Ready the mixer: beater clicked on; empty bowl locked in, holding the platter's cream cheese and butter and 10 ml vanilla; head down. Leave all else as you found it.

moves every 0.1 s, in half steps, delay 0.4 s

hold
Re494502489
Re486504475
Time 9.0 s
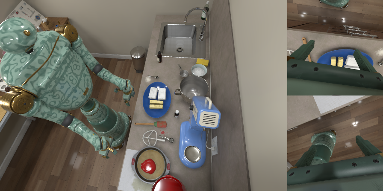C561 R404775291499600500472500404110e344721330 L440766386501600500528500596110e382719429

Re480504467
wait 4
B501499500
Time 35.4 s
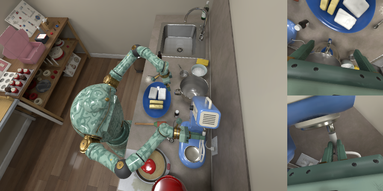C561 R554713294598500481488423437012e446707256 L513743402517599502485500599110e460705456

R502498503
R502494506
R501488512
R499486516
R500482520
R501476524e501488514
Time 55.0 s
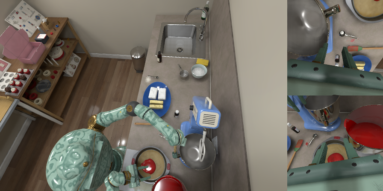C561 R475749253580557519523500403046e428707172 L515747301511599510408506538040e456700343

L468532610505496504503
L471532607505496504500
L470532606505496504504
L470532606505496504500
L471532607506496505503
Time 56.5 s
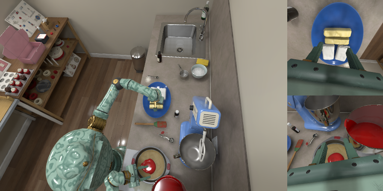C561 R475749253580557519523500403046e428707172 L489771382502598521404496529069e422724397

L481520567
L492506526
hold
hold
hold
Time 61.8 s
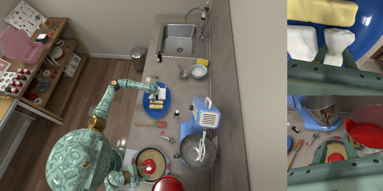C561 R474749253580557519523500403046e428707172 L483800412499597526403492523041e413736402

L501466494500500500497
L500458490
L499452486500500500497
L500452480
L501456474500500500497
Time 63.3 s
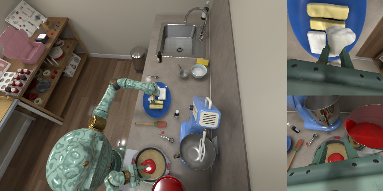C561 R475749253580557518523500403046e428707172 L484776395499597525403493523026e416731401

L497496500500500500497
L501492492500504500496
L512478463500524497500
L523462432501544494500
L528452415501554494500
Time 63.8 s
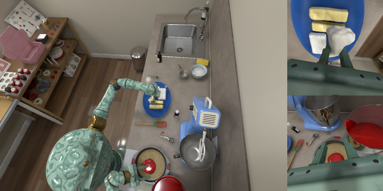C561 R475749253580557519523500403046e428707172 L484775394499597525403493523024e416731401

L529452413501556494500
L528452415501556494500
L528452415501556494500
L527452414500556493497
L526454412500556493496
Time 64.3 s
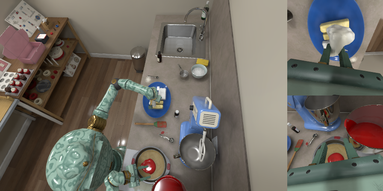C561 R475749253580557518523500403046e428707172 L490767378512596524417496556023e421727398

L527452414498554494500
L527452414499554496500
L527452414501556494500
L526454412500556493500
L527456414500552493500
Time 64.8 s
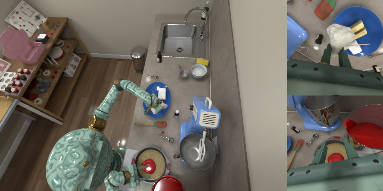C561 R475749253580557518523500403046e428707172 L497755355527595514455499590020e429720392

L528462415500546493500
L531468416500540493500
L535474418498536494500
L539478420498530494500
L541486421498524494497
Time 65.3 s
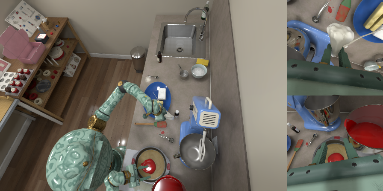C561 R475749253580557518523500403046e428707172 L505744333535594500502500600020e439715383

L543492422500516493496
L549498422500510493509
L552502423498506494497
L553508424498502494500
L554510426
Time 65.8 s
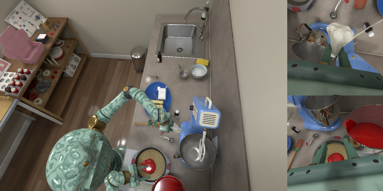C561 R475749253580557518523500403046e428707172 L516740311537592490526500596017e451712368

L554512429498500494500
L553518437497500490500
L551528451496502488500e514516456
L550540470495502484500
L549548482493500480500
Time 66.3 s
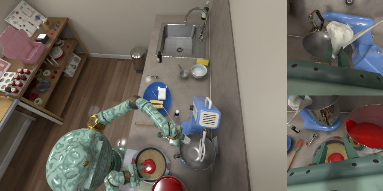C561 R475749253580557518523500403046e428707172 L530742292540591488529500596016e460713348

L546554490493500480500
L541558494495502484500
L536564498496502488500
L532568499496502491500
L529572498495502494500
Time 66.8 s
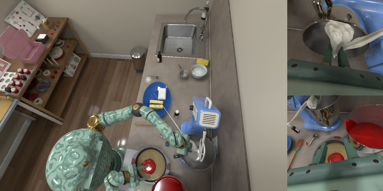C561 R474749253580557519523500403046e428707172 L542751284552584485528499596015e463719341

L526570498496502495500
L520550500
hold
L513534500
L513532500493502500500
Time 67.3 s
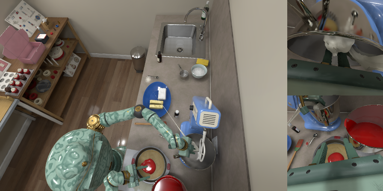C561 R474749253580557519523500403046e428707172 L548763282559579484528498596015e465727341

hold
L511528502493502500497
L511528502493502500496
hold
L510526500
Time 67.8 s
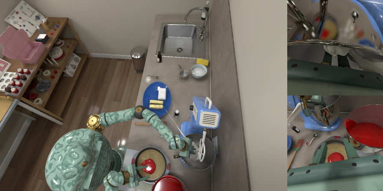C561 R474749253580557519523500403046e428707172 L548764282560579485528496596015e465728341

L510528500491502502522
hold
hold
hold
L510522503493502500534
hold
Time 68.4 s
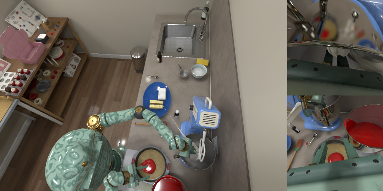C561 R474749253580557519523500403046e428707172 L548765282559579485528497596034e465728340

hold
hold
hold
hold
L504506512
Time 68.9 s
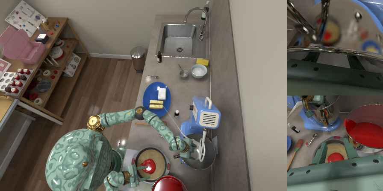C561 R474749253580557519523500403046e427707172 L549766281559579485529497596067e465729340

L493470513
L479428516
L461406522497502502500
L443414524499502506500e482448539
L425440534501500512500
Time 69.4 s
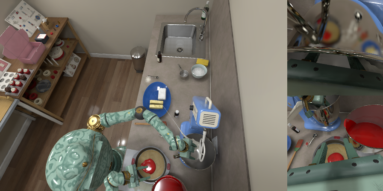C561 R474749253580557519523500403046e428707172 L548765281559579484529498596067e465728341

L412460547503498518500
L407472556506498521500
L409478559506496521500
L419488565503488518500
L433498574502480516500
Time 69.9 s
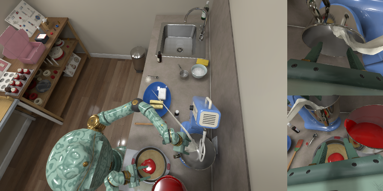C561 R475749253580557519523500403046e428707172 L533746289553583484529500596068e460717353

L449510584500470513500
L462520595498462511500
L472530602497456510500
L480536606496452508500
L485540609495450506500
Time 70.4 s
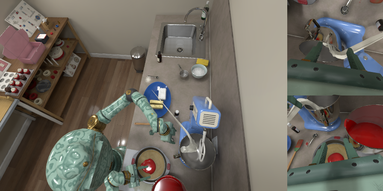C561 R475749253580557519523500403046e427707172 L514744307543590492516501599068e450713369

L485540609495448506500
L484540608496448505500
L485538605496450505503
L486538604495450504500
L487540605495448504500
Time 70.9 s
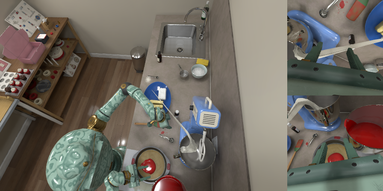C561 R475749253580557519523500403046e428707172 L509754334538592505472506596068e440717383

L486540607496448505500
L485538605496450505500
L485538602496450505500
L485538602495450504500e474512515
L485538602495450504500
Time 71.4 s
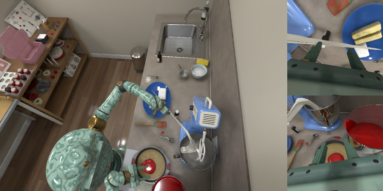C561 R475749253580557519523500403046e428707172 L506764362529594517432508572071e431724392

L485538602495450504500
L483540603496450505500
L484536595498452504500
L489520558498470501500
L496506521500490500500
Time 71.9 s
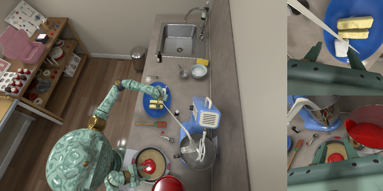C561 R474749253580557519523500403046e428707172 L502775389515596522406507534071e425728396

hold
hold
hold
hold
hold
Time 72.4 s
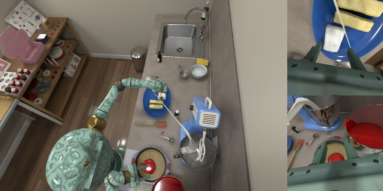C561 R475749253580557519523500403046e428707172 L500780403508597523401505511071e424730397

hold
L508524514500500497500
L516548531
L515556533500500497500
L511550524
L505546514
L502544509
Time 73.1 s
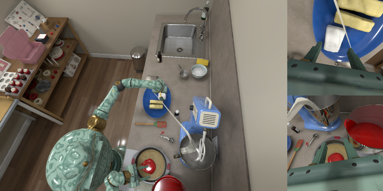C561 R474749253580557519523500403046e428707172 L501783405509597524401506512071e425731396

L501542504
L501536504
L501522502
hold
L499500498
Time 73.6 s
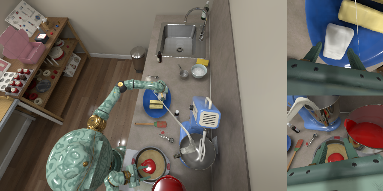C561 R475749253580557519523500403046e428707172 L504796409510597524401507512071e427734395

hold
L499500498500500500497
L499500498500500500496
hold
L500500500500500500497
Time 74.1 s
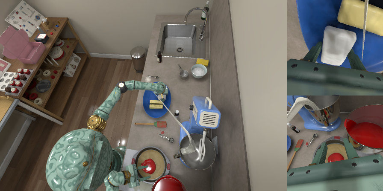C561 R475749253580557519523500403046e428707172 L504800410510597524401507512071e427734395

hold
L500498500500502500497
hold
L500500500500500500497
hold
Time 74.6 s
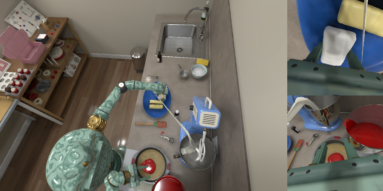C561 R475749253580557519523500403046e428707172 L504800410510597524401507512064e427734395

L500498500500500500497
hold
L500498500499500498497
hold
L497500500500500500497
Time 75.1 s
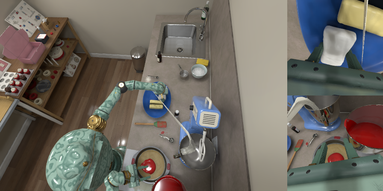C561 R475749253580557519523500403046e428707172 L504800410510597524401507512056e428734395

hold
L500500500500500500497
hold
L500498500500500500497
hold
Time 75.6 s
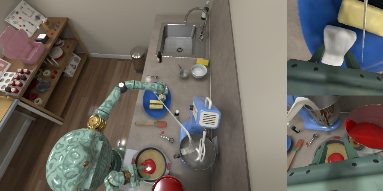C561 R475749253580557519523500403046e428707172 L504800410510597523401507512051e427734395

L500500500500500500497
hold
L497500500500500500497
hold
L500500500500500500497
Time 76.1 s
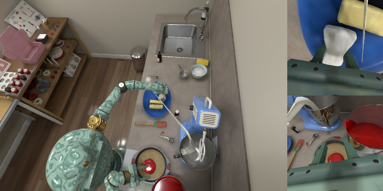C561 R475749253580557519523500403046e428707172 L504800410510597523401507512045e428734395

hold
hold
hold
L498500501500500500497
L498498501500500500496
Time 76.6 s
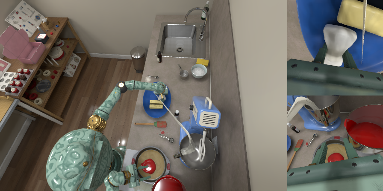C561 R475749253580557519523500403046e428707172 L504800410510597523401507512040e428734395

L500492500
L500486500
L499478498
L499472498500500500497
L496466495500500500496
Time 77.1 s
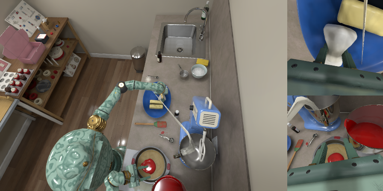C561 R475749253580557519523500403046e428707172 L504800410510597523401507512037e427734395

L497458492
L493452488
L491450482502500499497e492484506
L488454474
L485456467
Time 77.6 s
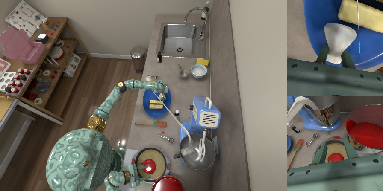C561 R475749253580557518523500403046e428707172 L504793409510597523401507512034e426733396

L481458459500500500497
L480458455
L478460451
L479462453
L487474470498500501497
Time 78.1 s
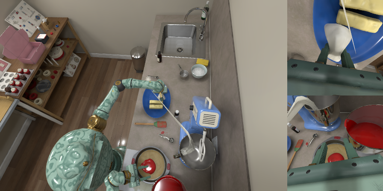C561 R475749253580557518523500403046e428707172 L501782402511597524401508512030e423730397

L493488488498500501496
hold
L499498498
L500496493500502500500
L503482468503522500500
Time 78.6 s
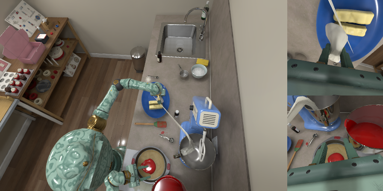C561 R475749253580557519523500403046e428707172 L497775394511597524401508512027e422729398

L509466440504542499500
L512456423503552498500
L512454417503554498500
L512454417503556498500
L512456417503556498500
L511456419503554498500e519478485
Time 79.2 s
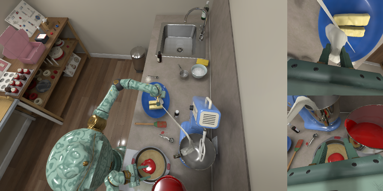C561 R475749253580557518523500403046e428707172 L499771386516596524405508531026e423728397

L510456417503554498500e522476483
L509454420503554498500e519474483
L511458422503556498500
L512456420505556496500
L511456419505554496500
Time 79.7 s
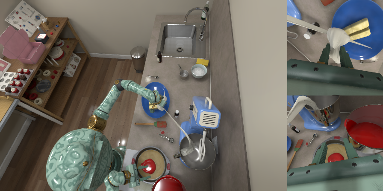C561 R475749253580557518523500403046e427707172 L502760365528595516432507573026e428723394

L509458420505552496500
L512460420503552498500
L515462421502550496500
L518466421502544496500
L522474420502538496500
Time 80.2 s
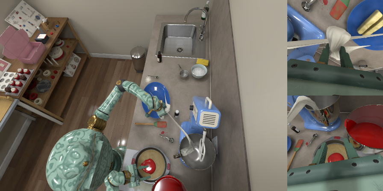C561 R475749253580557518523500403046e428707172 L505749344535594505475504597027e435717387

L528480421502532496500
L532484423499526496500
L534490426499522496500
L538494428498516494500
L543500427498510494500
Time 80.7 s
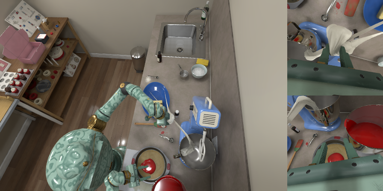C561 R475749253580557518523500403046e428707172 L510741323536593494515500599026e445712376

L548504428498504494497
L551510426498502494496
L554512426498502494500
L554514429498502494500
L552520440496500491500
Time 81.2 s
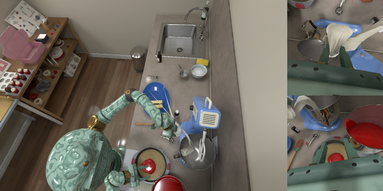C561 R475749253580557518523500403046e428707172 L520740304538592489529500596026e455711360

L549526455495500486500
L545536473495500484500
L549552482494502482500
L550566487492502483500e507540510
L551580491493502485500
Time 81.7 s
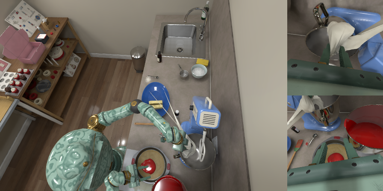C561 R475749253580557518523500403046e428707172 L534744287543590488529499596024e462714342

L546590495496500491500
L538596496495500496497
L528604494496502501509
L521606491495504504497
R510504500 L508496501501500502500
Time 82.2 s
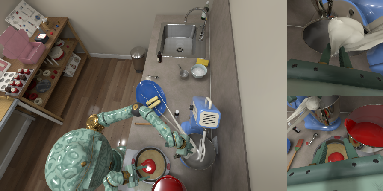C561 R473749253580557519523500403046e428707172 L543751283557580484529498596023e464721342

hold
L502486503495500504497
hold
L499520506496500505497
R504502499
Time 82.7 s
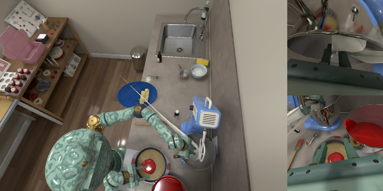C561 R475750253580557518523500403046e428707172 L548755282563577486528494596019e464723341

L502512503
L500508503
L500506503
L501506504
L500504503500500503497
